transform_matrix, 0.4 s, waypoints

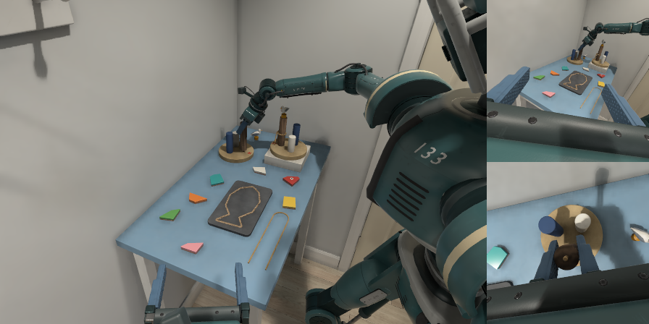R 481 -591 122, 46 -15 -87, -28 -96 1, 27. L 448 176 262, 20 -98 -7, -98 -20 -5, 110. Base. Camera 351 457 673, 9 -82 -56, -99 -12 2
right matrix: 0.842 -0.279 0.462 0.481 -0.237 -0.960 -0.147 -0.591 0.485 0.014 -0.874 0.122; gripper: 0.027
left matrix: -0.032 -0.979 0.201 0.448 -0.078 -0.198 -0.977 0.176 0.996 -0.047 -0.070 0.262; gripper: 0.110
base: 0.000 0.000 0.000

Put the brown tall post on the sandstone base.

right matrix: 0.841 -0.279 0.463 0.481 -0.238 -0.960 -0.147 -0.591 0.485 0.013 -0.874 0.111; gripper: 0.000
